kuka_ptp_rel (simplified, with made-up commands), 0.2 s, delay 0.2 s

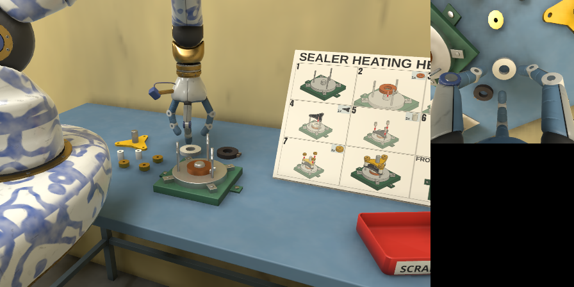R joints 33 49 34 105 -41 40 4, 512 -60 56, -1 0 -100, 94 34 -1, 60, tips 0 -38 146, 33 19 146, -33 19 146. Torso joints 584. Base. Camera -280 -458 404, 85 35 -39, 38 -92 0

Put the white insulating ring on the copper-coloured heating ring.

PTP_REL {A1 -0.13, A2 0.20, A3 -0.13, A4 -0.12, A5 -0.08, A6 -0.12, A7 0.07}
GRIP(59.4)
